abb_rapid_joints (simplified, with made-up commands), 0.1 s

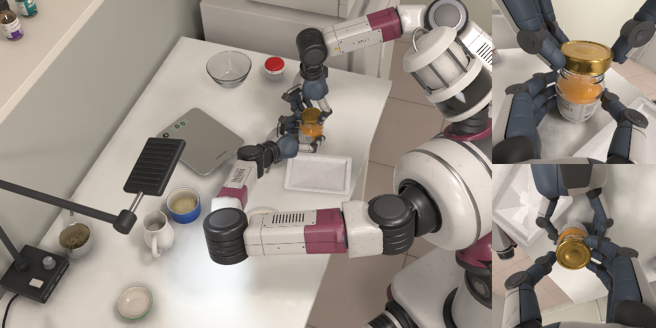R joints 148 -8 65 66 127 78 -127, 649 104 112, -1 0 -100, 98 18 -1, 52, tips 0 -36 144, 23 25 146, 0 34 146, -23 26 147. L joints 113 60 76 104 -8 -29 -12, 653 113 41, 22 -94 -28, -97 -23 0, 61, tips 0 47 145, 23 -31 147, 0 -31 147, -23 -32 147. Torso joints 44. Camera -317 821 1379, 56 -29 -77, -53 -84 -7
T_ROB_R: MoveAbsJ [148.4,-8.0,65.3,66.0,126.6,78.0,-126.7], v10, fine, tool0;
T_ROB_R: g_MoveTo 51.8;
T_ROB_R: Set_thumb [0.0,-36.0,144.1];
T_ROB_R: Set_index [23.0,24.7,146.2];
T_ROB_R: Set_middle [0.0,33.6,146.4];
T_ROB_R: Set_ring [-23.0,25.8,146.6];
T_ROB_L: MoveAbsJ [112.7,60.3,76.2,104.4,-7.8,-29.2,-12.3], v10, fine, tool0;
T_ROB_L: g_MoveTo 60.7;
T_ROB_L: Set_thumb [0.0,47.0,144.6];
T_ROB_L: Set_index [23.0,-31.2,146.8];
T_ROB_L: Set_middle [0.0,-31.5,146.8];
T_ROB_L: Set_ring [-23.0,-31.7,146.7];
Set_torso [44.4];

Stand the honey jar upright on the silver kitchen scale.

T_ROB_R: MoveAbsJ [147.6,-7.7,66.5,66.1,125.1,78.6,-133.6], v50, fine, tool0;
T_ROB_R: g_MoveTo 37.3;
T_ROB_R: Set_thumb [0.0,-1.8,132.0];
T_ROB_R: Set_index [23.0,6.0,140.2];
T_ROB_R: Set_middle [0.0,13.8,142.3];
T_ROB_R: Set_ring [-23.0,5.1,140.5];
T_ROB_L: MoveAbsJ [112.8,60.3,76.2,104.4,-7.8,-29.2,-12.3], v10, fine, tool0;
T_ROB_L: g_MoveTo 46.2;
T_ROB_L: Set_thumb [0.0,8.0,135.6];
T_ROB_L: Set_index [23.0,-10.5,141.0];
T_ROB_L: Set_middle [0.0,-10.8,141.0];
T_ROB_L: Set_ring [-23.0,-11.0,141.0];
